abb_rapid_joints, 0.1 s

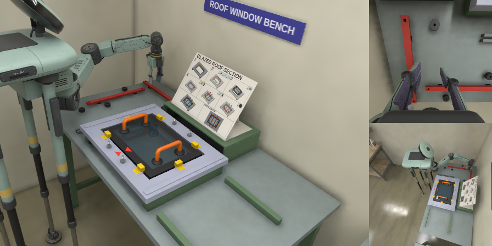R joints -42 103 80 77 -101 -102 60, 805 21 145, -1 -1 -100, -99 14 1, 45. Torso joints 603. Base. Camera -386 -1246 953, 65 55 -53, 68 -73 8
MoveAbsJ [-42.1,103.0,80.1,77.4,-101.3,-102.4,60.1], vmax, fine, tool0;
g_MoveTo 45.1;
Set_torso [603.3];
Set_base [0.0,0.0,0.0];

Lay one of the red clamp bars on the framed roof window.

MoveAbsJ [-39.8,102.3,82.7,67.2,-98.7,-101.4,68.7], vmax, fine, tool0;
Set_base [-0.3,-0.1,0.0];
